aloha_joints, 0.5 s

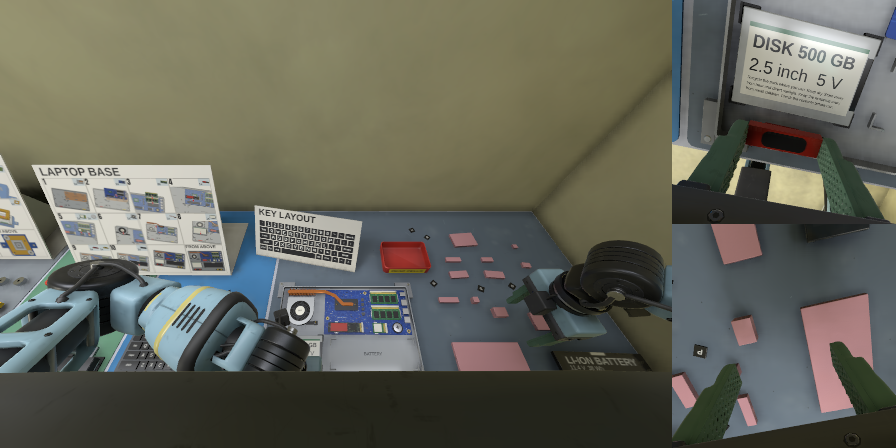R joints 79 88 -79 131 -106 74 -45, 318 -395 92, 0 0 -100, -100 0 0, 75. L joints 80 26 -102 136 51 -94 111, 220 83 31, 0 2 -100, -1 -100 -2, 59. Torso joints 441. Base. Head 0 50. Camera 171 0 586, 64 0 -77, 0 -100 0
[1.395, 0.458, -1.785, 2.367, 0.892, -1.648, 1.936, 0.54, 1.381, 1.527, -1.386, 2.281, -1.858, 1.288, -0.779, 0.68, 0.441, 0.000, 0.000, 0.000, -0.001, 0.879]

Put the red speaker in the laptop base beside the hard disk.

[1.385, 0.476, -1.784, 2.363, 0.884, -1.628, 1.933, 0.49, 1.381, 1.527, -1.386, 2.281, -1.858, 1.288, -0.778, 0.68, 0.441, 0.000, 0.000, 0.000, 0.000, 0.878]
